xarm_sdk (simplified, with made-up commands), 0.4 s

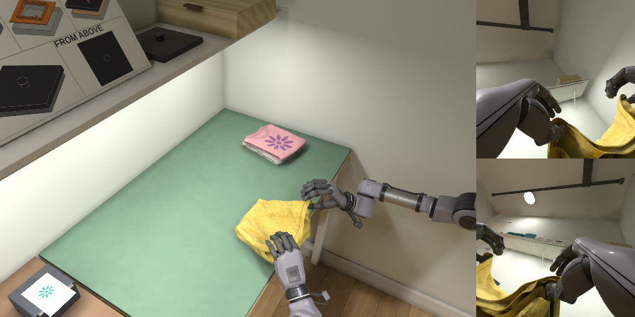R 584 -96 83, 76 63 -18, 14 11 98, 22, tips 15 28 125, 22 65 125, 5 65 125, -12 66 122, -32 67 109. L 582 95 83, 75 -64 -17, -13 11 -99, 22, tips 15 -28 124, 22 -66 125, 5 -65 125, -12 -65 121, -32 -67 109. Base. Camera 326 779 938, 40 -68 -61, -86 -51 1
right.set_servo_cartesian([584.1, -96.5, 83.0, 100.4, -0.3, 129.4])
right.set_gripper_position(195)
right.move_thumb(14.8, 28.3, 124.6)
right.move_index(22.1, 65.4, 125.3)
right.move_middle(5.0, 65.2, 125.3)
right.move_ring(-12.4, 65.9, 121.9)
right.move_little(-32.2, 66.8, 109.3)
left.set_servo_cartesian([582.3, 95.1, 82.7, -99.9, 0.2, -130.5])
left.set_gripper_position(195)
left.move_thumb(14.9, -28.3, 124.4)
left.move_index(22.1, -65.6, 125.1)
left.move_middle(5.0, -65.2, 125.1)
left.move_ring(-12.4, -65.2, 121.3)
left.move_little(-32.2, -66.6, 109.5)
base.move(0.0, 0.0, 0.0)

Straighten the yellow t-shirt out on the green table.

right.set_servo_cartesian([585.8, -96.6, 83.2, 100.3, -0.3, 129.4])
right.set_gripper_position(76)
right.move_thumb(15.8, 42.6, 121.6)
right.move_index(22.1, 59.2, 124.3)
right.move_middle(5.0, 61.9, 124.3)
right.move_ring(-11.4, 59.4, 121.9)
right.move_little(-31.2, 60.6, 109.3)
left.set_servo_cartesian([582.9, 95.9, 83.0, -99.9, 0.2, -130.5])
left.set_gripper_position(90)
left.move_thumb(15.9, -41.6, 121.4)
left.move_index(22.1, -60.5, 124.1)
left.move_middle(5.0, -61.9, 124.1)
left.move_ring(-12.4, -60.2, 121.3)
left.move_little(-31.1, -61.3, 109.5)
base.move(-0.1, 0.0, 0.0)
